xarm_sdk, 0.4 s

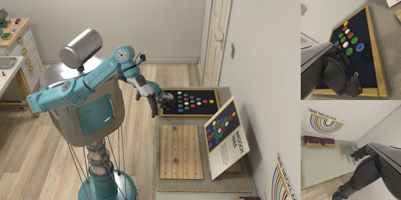R 505 56 621, 0 0 -100, 100 0 0, 96, tips 15 -12 123, 21 106 124, 4 106 125. L 96 527 55, 0 0 -100, -20 -98 0, 23, tips 16 -21 107, 16 -73 108, 7 -44 74. Base. Camera 1201 -436 1386, -61 45 -65, 61 79 -3
right.set_servo_cartesian([505.0, 55.8, 620.8, -179.8, 0.1, 89.9])
right.set_gripper_position(850)
right.move_thumb(15.0, -12.0, 123.1)
right.move_index(21.2, 105.6, 124.3)
right.move_middle(4.0, 106.3, 125.3)
left.set_servo_cartesian([96.2, 526.8, 55.4, -179.8, 0.0, -11.6])
left.set_gripper_position(202)
left.move_thumb(16.3, -20.7, 106.7)
left.move_index(16.4, -73.2, 107.8)
left.move_middle(6.6, -43.8, 74.2)
base.move(0.0, 0.0, 0.0)

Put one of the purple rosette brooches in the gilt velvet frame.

right.set_servo_cartesian([505.0, 55.8, 620.7, -179.8, 0.1, 89.9])
left.set_servo_cartesian([148.8, 499.8, 55.2, -180.2, -0.2, -29.8])
left.set_gripper_position(205)
left.move_thumb(16.3, -20.8, 106.6)
left.move_index(16.4, -73.6, 108.3)
left.move_middle(6.6, -43.8, 73.5)
